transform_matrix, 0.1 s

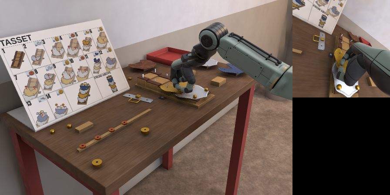R 567 59 834, 1 0 -100, 98 -19 1, 1, tips 21 40 128, 25 66 130, 8 54 76, -13 51 67. Base. Camera -92 782 1277, 69 -58 -43, -65 -76 -1
matrix: 0.193 0.981 0.010 0.567 0.981 -0.193 0.004 0.059 0.006 0.009 -1.000 0.834; gripper: 0.001; thumb: 0.021 0.040 0.128; index: 0.025 0.066 0.130; middle: 0.008 0.054 0.076; ring: -0.013 0.051 0.067
base: 0.000 0.000 0.000

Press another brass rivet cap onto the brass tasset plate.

matrix: 0.193 0.981 0.002 0.567 0.981 -0.193 0.000 0.060 0.001 0.002 -1.000 0.833; gripper: 0.000; thumb: 0.023 0.052 0.124; index: 0.027 0.055 0.125
